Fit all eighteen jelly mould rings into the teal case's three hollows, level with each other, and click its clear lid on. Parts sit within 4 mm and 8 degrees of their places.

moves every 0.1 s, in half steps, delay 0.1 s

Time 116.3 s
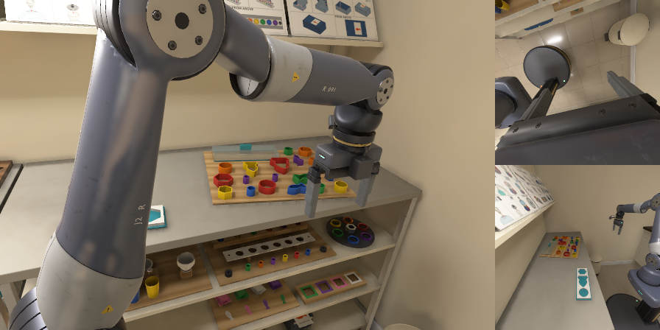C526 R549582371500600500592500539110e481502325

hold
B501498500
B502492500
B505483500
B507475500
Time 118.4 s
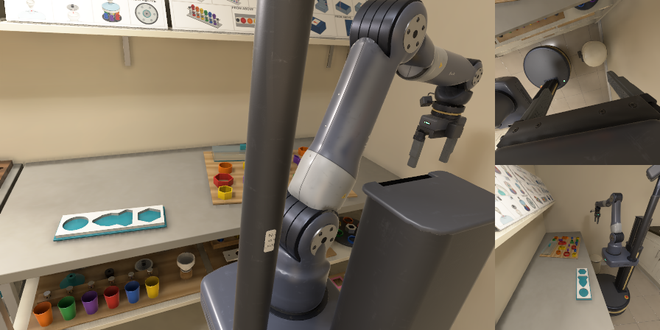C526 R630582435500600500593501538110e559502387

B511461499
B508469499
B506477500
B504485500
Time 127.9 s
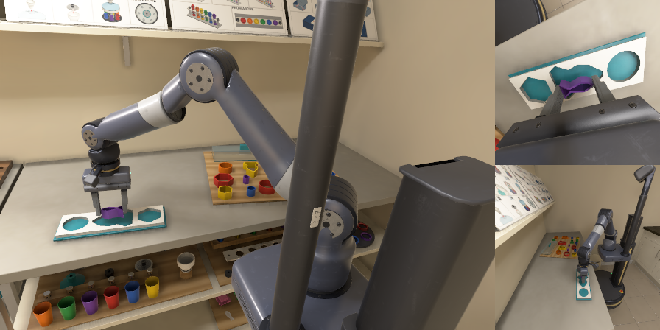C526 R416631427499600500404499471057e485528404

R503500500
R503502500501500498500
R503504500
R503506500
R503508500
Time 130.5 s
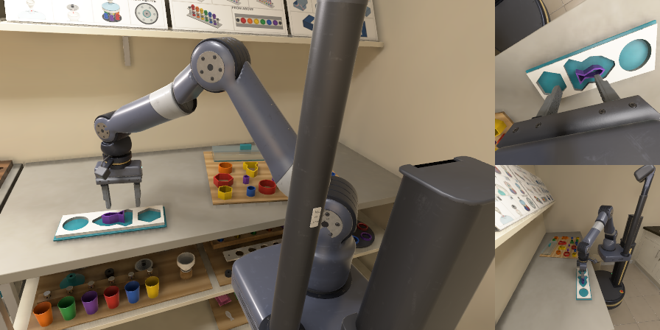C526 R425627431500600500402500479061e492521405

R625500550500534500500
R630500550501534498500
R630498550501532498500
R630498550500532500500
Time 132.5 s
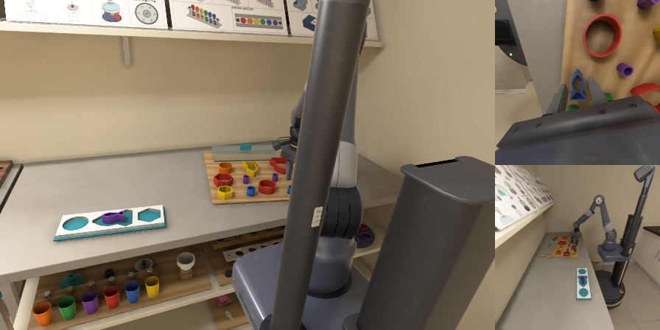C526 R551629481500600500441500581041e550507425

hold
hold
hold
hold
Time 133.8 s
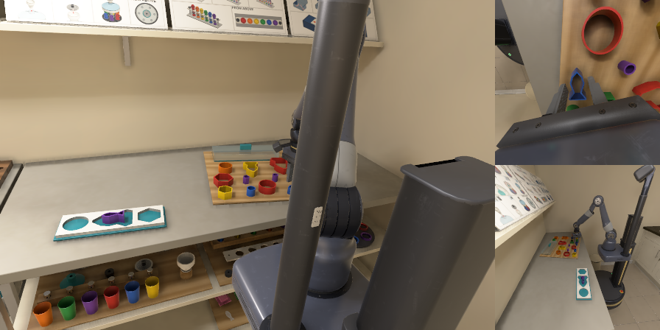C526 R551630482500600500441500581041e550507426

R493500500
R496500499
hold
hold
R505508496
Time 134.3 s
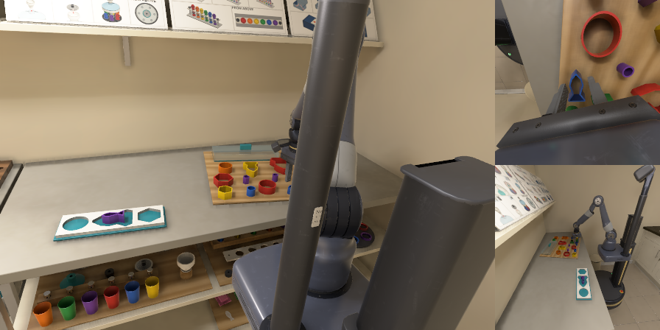C526 R550630482500600500440500580041e550507426

R508516496500500500494
R507522498
R503522500
R501516498
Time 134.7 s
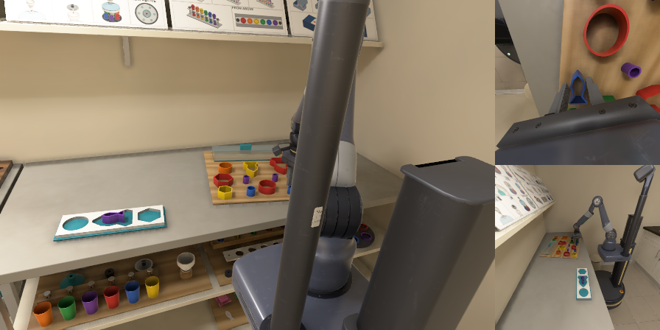C526 R551634481500600500440500580035e550508428

R501510498500500500484
hold
hold
hold
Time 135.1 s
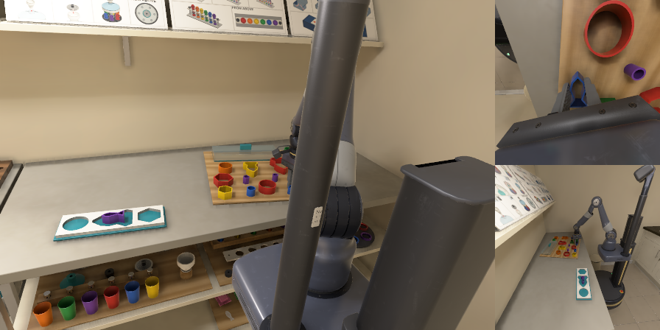C526 R551636481500600500440500580027e550509430

R498498499
R492484497
R480466493
R454452481500502500500
R426448469
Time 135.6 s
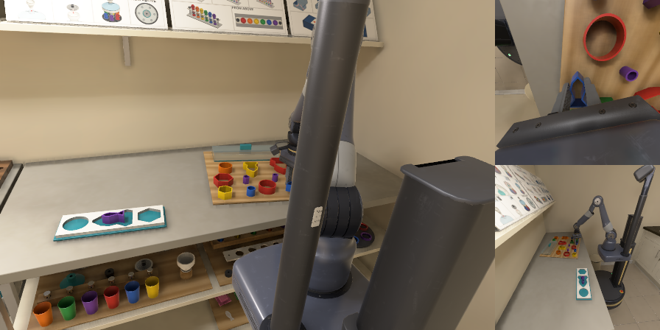C526 R548631480500600500441500580027e549508427

R397462457
R380484450499502502500
R371496448
R371498448
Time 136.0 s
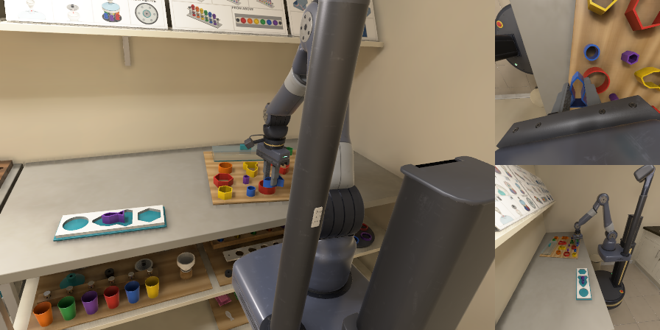C526 R525624471501600500442500581027e542503416

R370500447500502503500
R368500446
R369500448499502502500
R370500450499502502500
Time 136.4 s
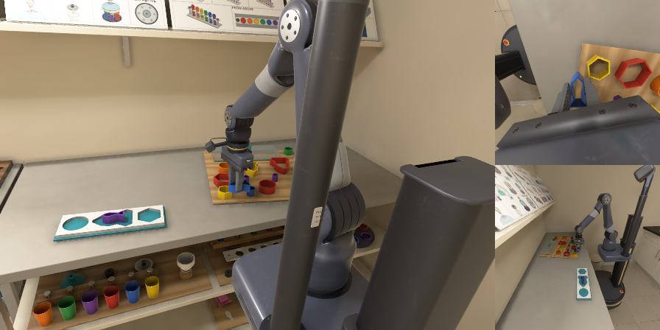C526 R497624460501600501443500582027e531503412

R370500447499502502500
R370500447
R369500448499502502500
R369500448
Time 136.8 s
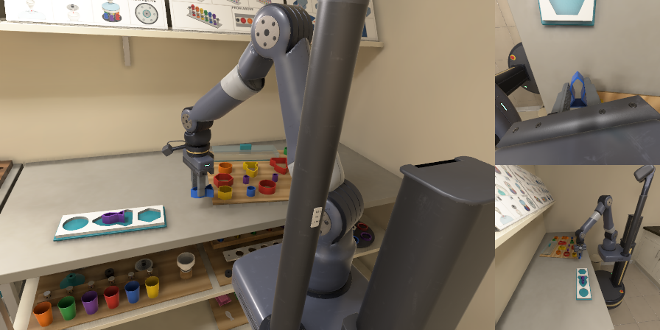C526 R468624448501600501444500583027e518506410

R371500448500502503500
R370500447
R371498448499502502500
R373500449
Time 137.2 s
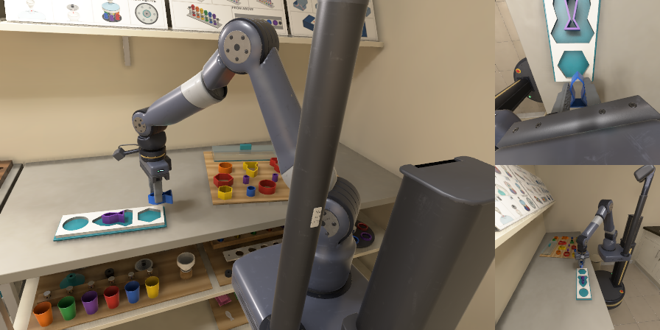C526 R440624437501600501445499583027e503513407

R384502455500502500500
R403504462
R432508474500502503500
R462514484
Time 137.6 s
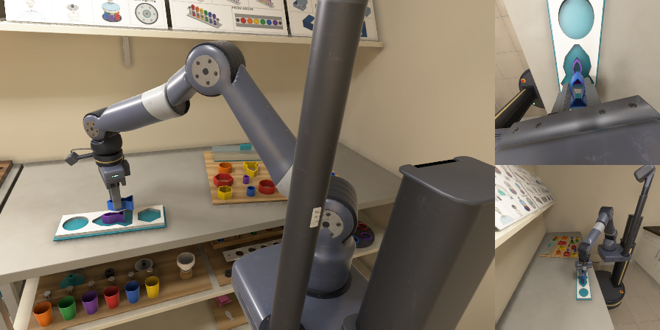C526 R417625428501600501446500584027e488524404

R485512494
R496508499
R500504500
R503502500
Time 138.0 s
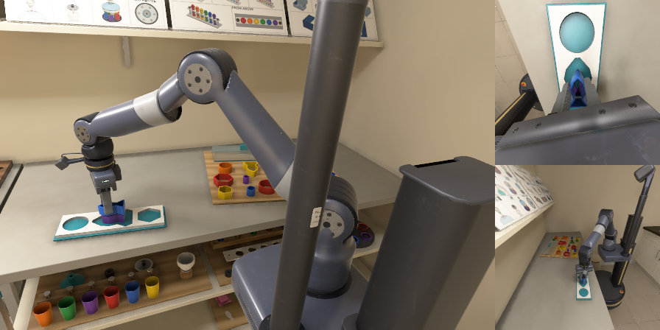C526 R413628427500600501447499585027e484528403

hold
R503498500
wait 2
R503498500
R504498501
hold
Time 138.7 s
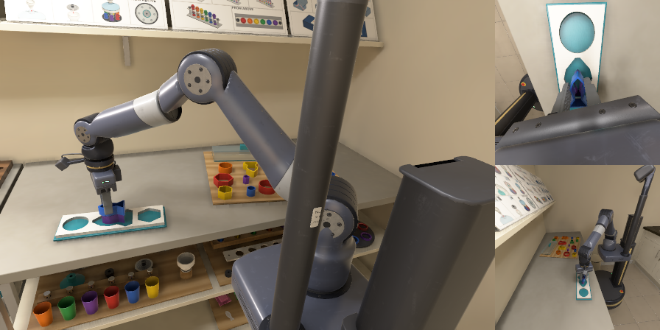C526 R413628426500600501447499585027e484528403

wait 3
R501500498
R500502500
R500506500
R503508500
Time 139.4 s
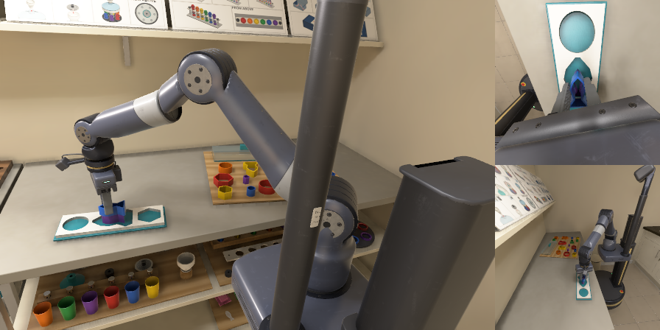C526 R413629427500600501447499585027e484528403

R503508500
R503508500
R503508500
R503508500
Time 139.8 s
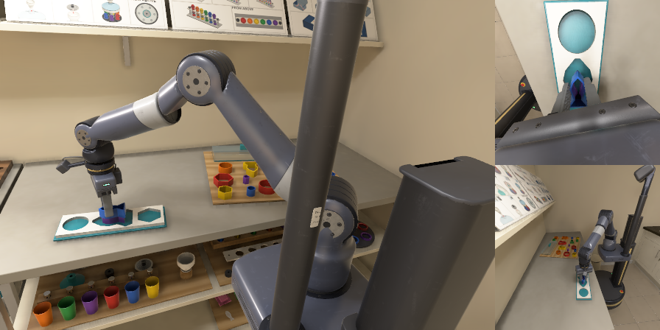C526 R413631427500600501447499585027e483529404

R502508501
R502508501
R503508500
R501508498
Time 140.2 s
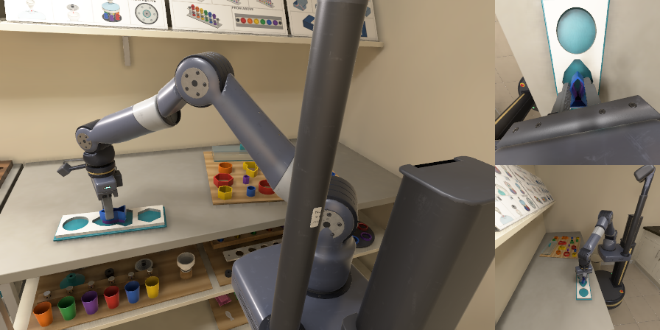C526 R413633427500600501447499585027e483530404

R501508498
R503508500499500502500
R503508500
hold
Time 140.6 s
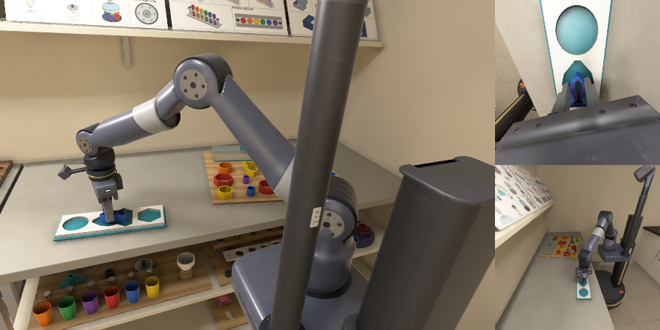C526 R413635427500600501447499585027e482531404

hold
R503500500
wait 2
R503500500500500500510
R500500500500500500509
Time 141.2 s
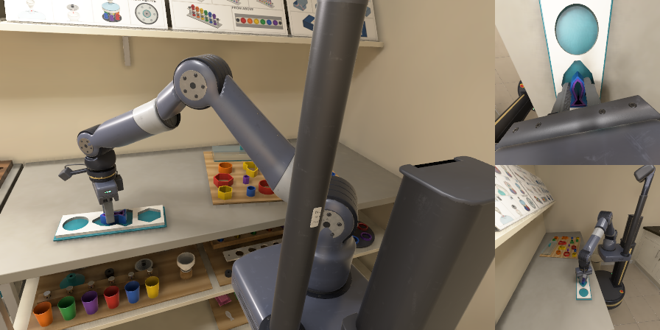C526 R413636427500600501447500585027e482531404

hold
hold
R503490500
R503476500
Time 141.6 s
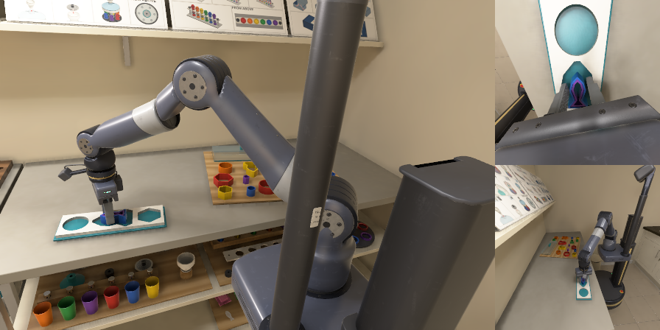C526 R413636427500600501447500585036e482531404

R506462502
R512454507500504500500
R531464518500510500500
R555480537500518500500
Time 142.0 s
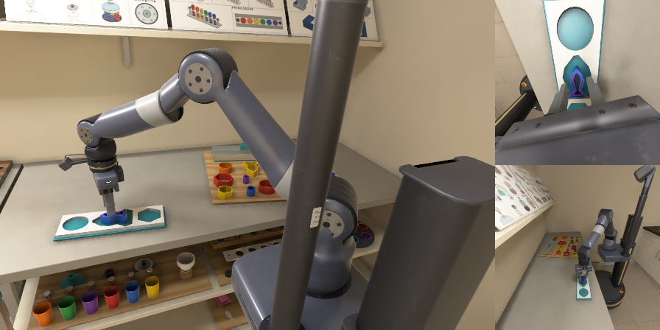C526 R415628428500600501448500586036e484528404

R581492556500528500500
R601498572500536500500
R611500579500540500500
R614500578500542500500
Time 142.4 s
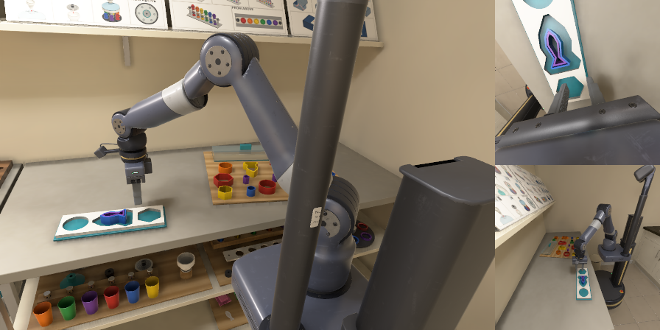C526 R433627441500600500469500595036e494520408

R617498581500542500500
R619498582500540500500
R615498580500540500500
R614498581501542498500
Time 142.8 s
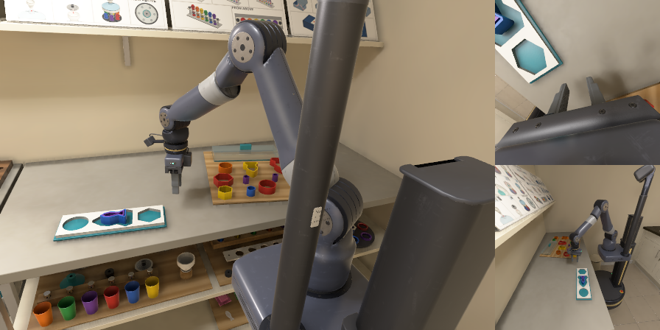C526 R458627458499600500499500600036e507514416

R614498581501542498500
R616498582501540498500
R617500581500540500500
R617500581500542500500
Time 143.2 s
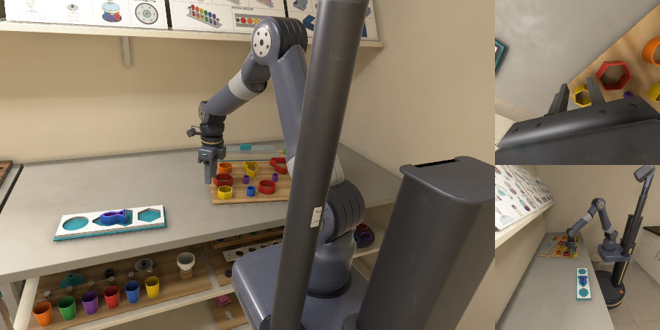C526 R483627476500600500530500595036e519512423

R608500576501538498500
R597502568500534497500
R574508551501526498500
R549512535501518498500
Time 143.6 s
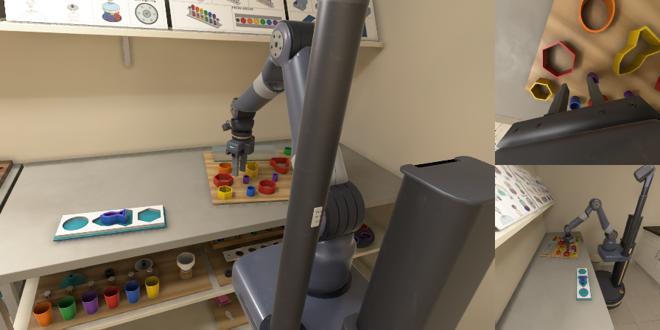C526 R505627492500600500555501583036e529513431

R525512516
R508510506500502500500
R502506501
hold
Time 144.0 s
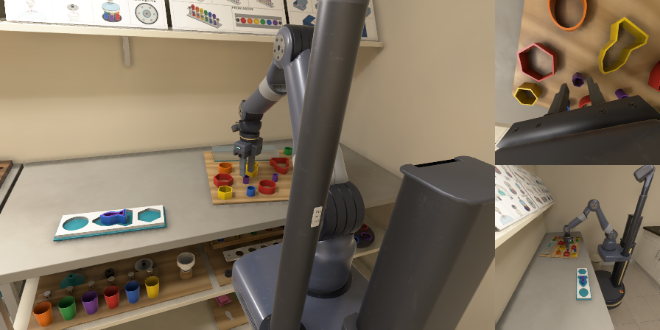C526 R509630495500600500560500580036e531515435

hold
R501500498
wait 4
R500500497
hold
hold
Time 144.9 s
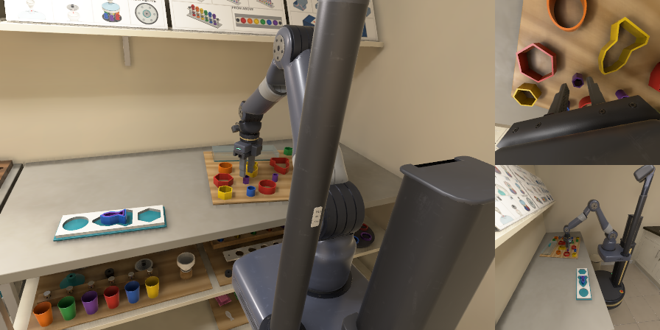C526 R509630495500600500560500580036e531515435

hold
R503506500500504500500
R504514501500506500492
R504522501
R502524501
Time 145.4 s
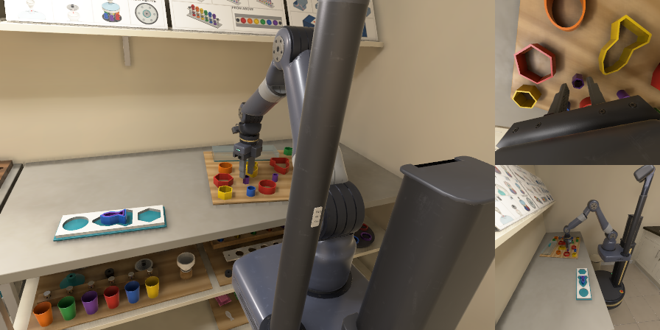C526 R509632495500600500562500579036e531516436

R500516500
R501510498500500500485
hold
hold
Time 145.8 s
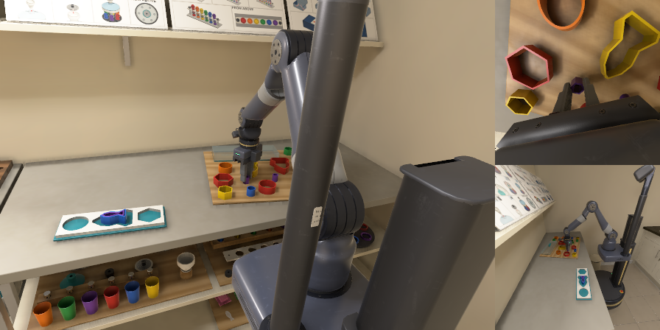C526 R510636495500600500562500579022e530518438

hold
R501498498
R495484494502498501490
R485466484502496501500
R461450463500492500500
R436446442500488500500
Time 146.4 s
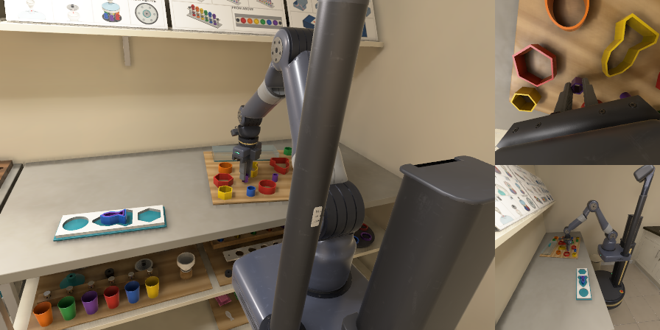C526 R508632494500600500561500579021e530516435

R412462424500486500500
R397482410500482500500
R388494403500480500500
R388498400500480500500
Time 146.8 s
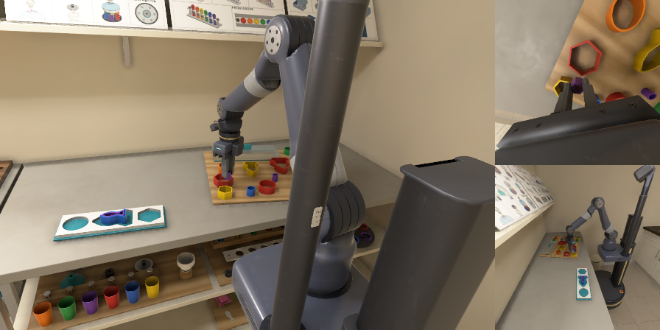C526 R490624479500600501552499585021e524510423

R386500402499480502500
R388500403499480502500
R388500403499480502500
R389500404499480502500
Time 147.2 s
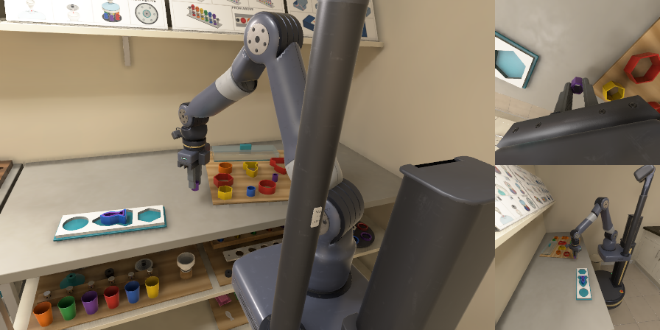C526 R465624457501600501538499592021e514510414

R401504412499482502500
R414510425500484500500
R440522450500490500500
R464530471499494502500
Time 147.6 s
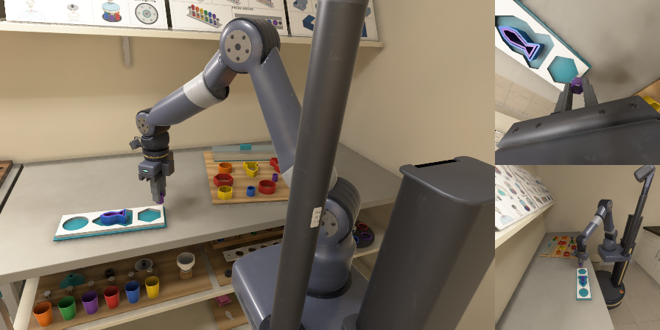C526 R443626438501600502525498597021e502514407

R487528488
R498522496
hold
hold
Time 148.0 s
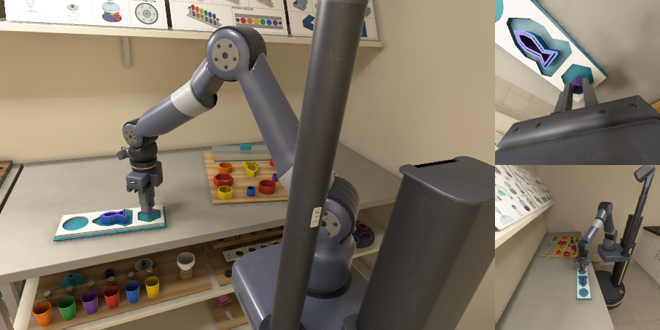C526 R438631434500600501523499597021e497517407

hold
R502500501
hold
R502502501
R503502500
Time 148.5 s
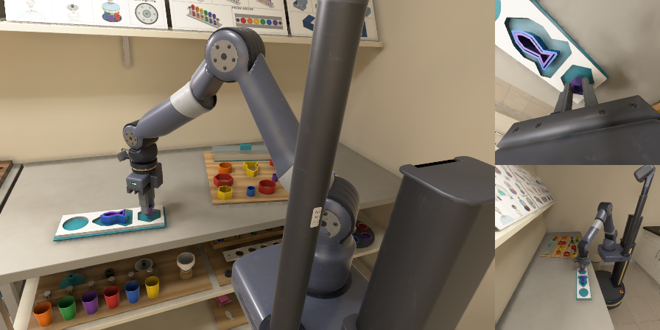C526 R438632435500600501523499597021e497518407

R504506501
R503508500
R503508500
R502508501
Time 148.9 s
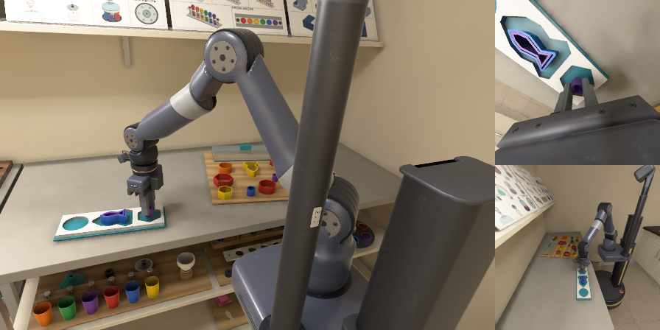C526 R438634435500600501523499597021e496518407

R502508501
R503508500
hold
R501502498
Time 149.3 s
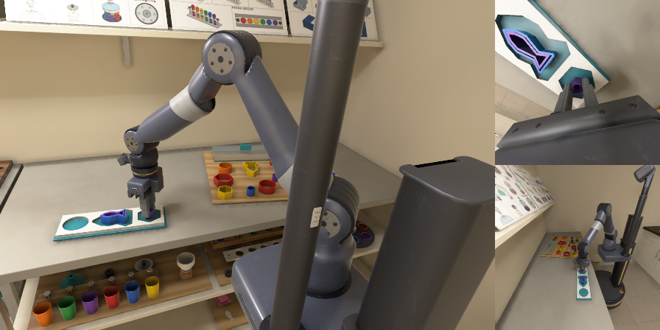C526 R439636435500600501523499597021e495519408

R503498500
hold
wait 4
R502498501500500500510
R502498501500500500509
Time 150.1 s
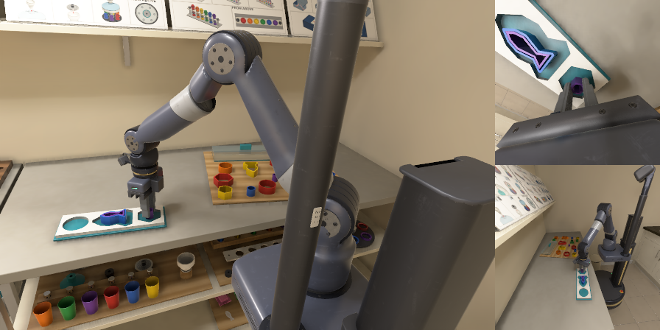C526 R439636435500600501523499597021e495519408

hold
R501500498
R503490500
R504472501
R515458506500504500500
